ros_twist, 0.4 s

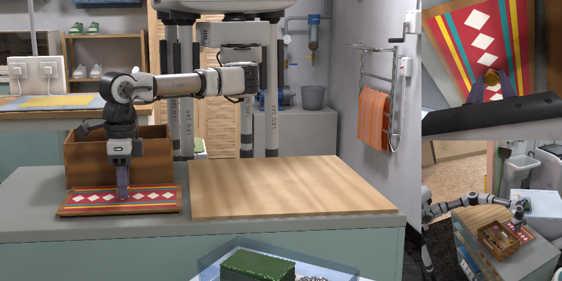R 744 -436 30, -1 0 -100, -98 20 1, 29. Base. Camera 1835 -526 390, -94 25 -23, 26 97 -2

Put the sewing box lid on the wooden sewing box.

twist: {linear: {x: 0.001, y: 0.000, z: 0.188}, angular: {x: 0.00, y: 0.00, z: 0.00}}
gripper: {position: 0.000}
cmd_vel: {linear: {x: 0.000, y: 0.000}, angular: {z: 0.000}}
